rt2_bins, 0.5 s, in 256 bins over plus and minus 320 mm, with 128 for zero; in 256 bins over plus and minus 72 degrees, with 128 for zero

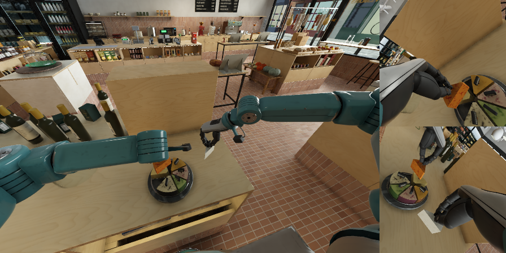R 440 -198 191, 1 0 -100, 69 72 1, 3, tips 15 36 124, 22 53 125, 4 54 125. L 432 11 187, 5 0 -100, -98 -19 -5, 3, tips 16 -38 125, 22 -55 126, 5 -56 125. Base. Camera 113 -23 600, 73 -21 -65, -27 -96 0

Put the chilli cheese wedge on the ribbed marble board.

0 134 142 128 129 127 184 255 128 128 128 128 128 128 128 128 128 122 135 113 128 127 138 255 128 128 128 128 128 128 128 128 128 128 128 128
